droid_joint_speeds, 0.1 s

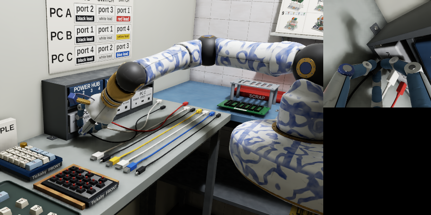R joints 21 90 81 107 44 -83 -24, 616 226 35, 69 -3 -73, 31 -89 33, 11, tips 0 -10 145, 14 8 143, -14 7 147. Torso joints 511. Base. Camera -35 862 383, 50 -82 -29, -84 -54 6

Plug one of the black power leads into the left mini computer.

[-0.01, 0.00, 0.00, -0.02, 0.01, 0.01, -0.01, 1.00, 0.000, 0.000, 0.000, 0.020, -0.006, 0.006, 0.000, 0.000, 0.000, 0.000, 0.000, 0.000, 0.00]
